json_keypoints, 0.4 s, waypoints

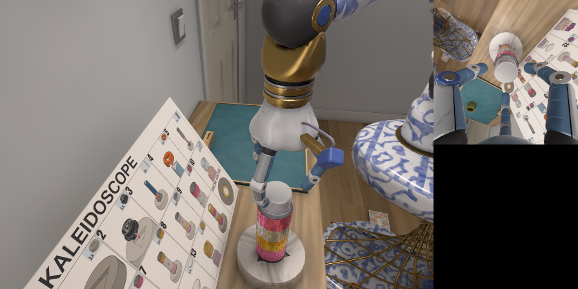R 276 503 1044, 0 1 -100, 88 48 0, 72, tips 0 -44 146, 38 22 146, -38 22 145. Base. Camera 158 806 1364, 49 -63 -61, -81 -58 -5
{"arm": {"points": [275.8, 502.3, 1163.9, 235.5, 481.1, 1043.7, 316.1, 525.2, 1044.0], "thumb": [0.0, -43.7, 145.5], "index": [38.3, 21.8, 145.6], "middle": [-38.3, 21.7, 145.4]}, "base": [0.0, 0.0, 0.000]}

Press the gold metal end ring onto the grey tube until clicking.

{"arm": {"points": [310.9, 431.3, 1182.6, 270.8, 409.4, 1062.1, 353.1, 454.2, 1063.0], "thumb": [0.0, -43.9, 145.9], "index": [39.3, 22.1, 146.8], "middle": [-39.3, 22.3, 146.6]}, "base": [-0.1, -0.3, -0.001]}
